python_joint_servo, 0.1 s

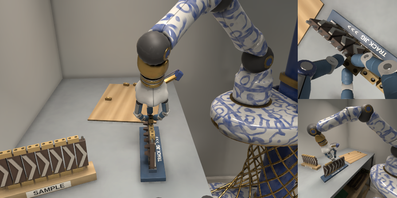R joints -16 41 25 75 -33 88 -37, 515 175 995, -7 -42 -90, 12 89 -43, 14, tips 0 -14 147, 13 8 146, -13 7 147. Torso joints 518. Base. Camera 678 843 1375, -21 -88 -43, -97 24 -1
arm.servo_j([-0.277, 0.711, 0.430, 1.307, -0.571, 1.541, -0.648])
arm.gripper.move(0.014)
arm.move_thumb(0.000, -0.014, 0.147)
arm.move_index(0.013, 0.008, 0.146)
arm.move_middle(-0.013, 0.007, 0.147)
torso.move(0.518)
base.move(0.000, 0.000, 0.000)

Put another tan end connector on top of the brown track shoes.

arm.servo_j([-0.276, 0.714, 0.429, 1.313, -0.572, 1.533, -0.645])
arm.gripper.move(0.000)
arm.move_thumb(0.000, -0.015, 0.147)
arm.move_index(0.007, 0.007, 0.144)
arm.move_middle(-0.007, 0.006, 0.144)
